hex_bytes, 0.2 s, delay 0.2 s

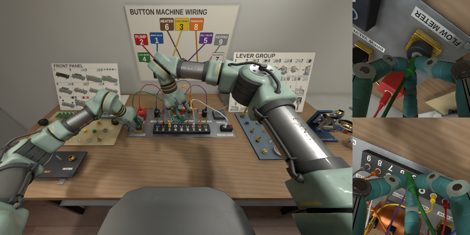R 20 384 409, 28 96 -5, -94 29 19, 9, tips 0 -15 145, 10 7 145, -8 6 144. L -214 490 483, 22 90 38, -45 44 -78, 9, tips 0 14 144, 10 -7 144, -9 -7 144. Base. Head 0 42. Camera 548, 0 68 74, 100 0 0

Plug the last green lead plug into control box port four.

7FC802802800800800FFF800800800800800800800800800800800800800800800FFF800800800800800800800800800800800800800800
